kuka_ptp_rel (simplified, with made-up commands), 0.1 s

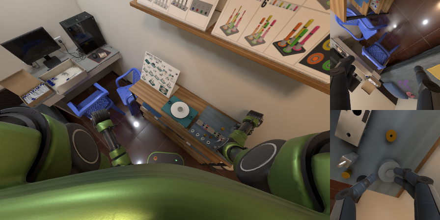R joints 45 17 65 -24 -103 -44, 387 -573 77, 15 -6 -99, 99 -1 15, 38, tips 0 -28 145, 12 27 147, -12 27 146. L joints 35 -18 124 -26 -106 -32, 327 461 215, 42 39 -82, -90 5 -44, 126, tips 0 75 145, 12 -74 147, -12 -74 147. Torso joints 816. Base. Camera 95 4 981, 44 4 -90, 8 -100 0

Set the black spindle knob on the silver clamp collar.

R: PTP_REL {A1 1.27, A2 0.13, A3 -0.95, A4 -1.86, A5 1.32, A6 -2.97}
